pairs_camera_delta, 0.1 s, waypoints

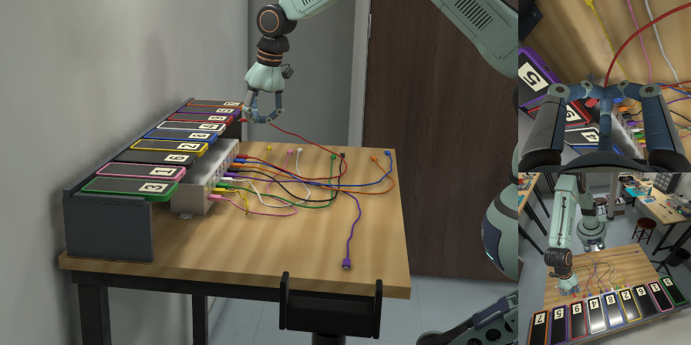R -6 -124 1569, -19 89 42, 34 46 -82, 0, tips 0 -8 133, 7 5 133, -5 5 133. Base. Camera 474, 1 -95 -31

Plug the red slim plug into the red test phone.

position x=-6 y=+0 z=+0 rotation rx=+4.4 ry=-0.2 rz=+0.6 thumb thumb_x=+0 thumb_y=+13 thumb_z=-10 index index_x=-16 index_y=-9 index_z=-14 middle middle_x=+15 middle_y=-11 middle_z=-15 | base forward=+1 left=+0 turn_left=+0.0
